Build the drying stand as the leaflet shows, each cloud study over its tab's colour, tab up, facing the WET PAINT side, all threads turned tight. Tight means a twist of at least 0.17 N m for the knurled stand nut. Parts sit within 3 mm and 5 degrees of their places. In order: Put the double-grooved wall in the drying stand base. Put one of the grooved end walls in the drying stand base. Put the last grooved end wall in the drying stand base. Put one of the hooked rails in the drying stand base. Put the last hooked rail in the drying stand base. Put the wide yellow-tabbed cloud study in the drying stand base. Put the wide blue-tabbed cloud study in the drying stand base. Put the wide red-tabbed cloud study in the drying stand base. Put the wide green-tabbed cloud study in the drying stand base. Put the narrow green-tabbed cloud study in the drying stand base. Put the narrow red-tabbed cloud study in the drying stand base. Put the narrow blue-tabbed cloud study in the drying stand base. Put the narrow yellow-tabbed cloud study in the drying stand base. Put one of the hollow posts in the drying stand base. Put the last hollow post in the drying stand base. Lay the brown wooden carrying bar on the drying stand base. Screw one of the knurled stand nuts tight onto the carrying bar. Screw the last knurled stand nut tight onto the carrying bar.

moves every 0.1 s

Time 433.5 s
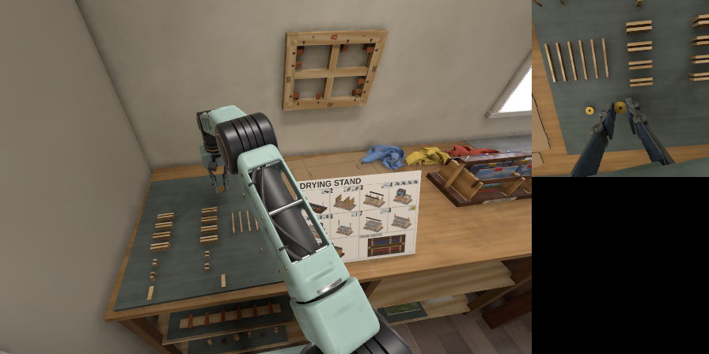C542 R457654409499600500407499464022e489555334

R547489503500486500500
R546491502500487500500
R548493503500486499500
R550493503499486499500
R552493503499485499500
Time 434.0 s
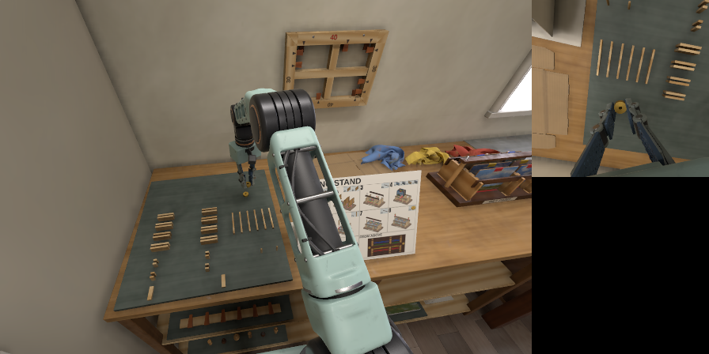C542 R483650410499600500419499441022e504544333

R553493503500485500500
R554493503500485500500
R552493503500485499500
R547494503500486499500
R539495502500489500500
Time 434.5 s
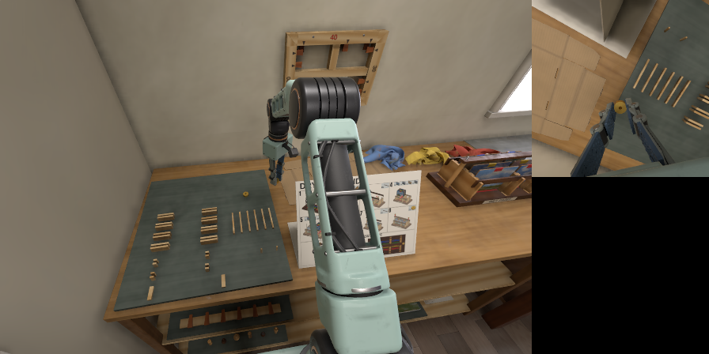C542 R510646412499600500438500422022e520539333

R523497501500493500500
R508499501
hold
R499500500
hold
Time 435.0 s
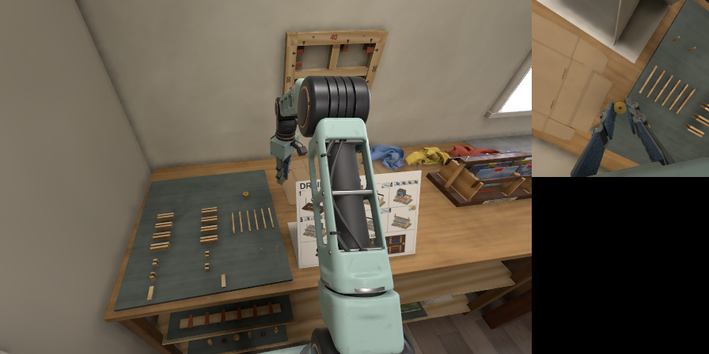C542 R514646412499600500441500419022e523539333

B500498500
B500496500
B500493500
B500490500
B500487500
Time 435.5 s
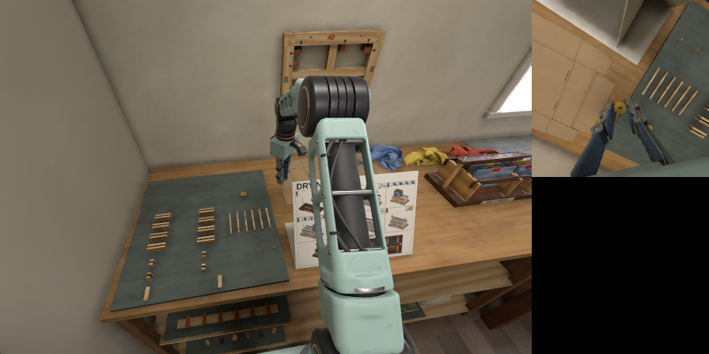C542 R514646412499600500441500419022e523538333

B500484500
B500481499
B500479499
B500476500
B500474500
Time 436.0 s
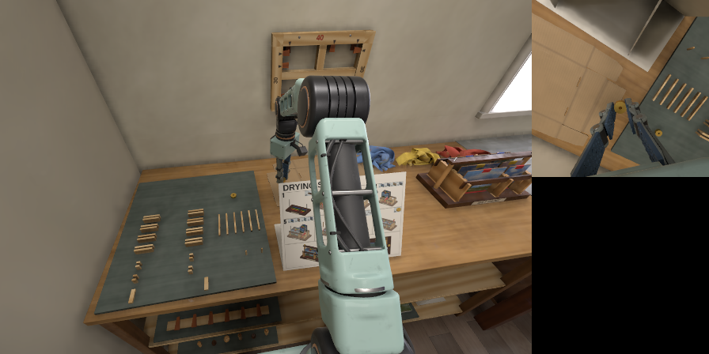C542 R514646412499600500441500419022e522538333

B500471500
B500469499
B500468499
B500466499
B500464500
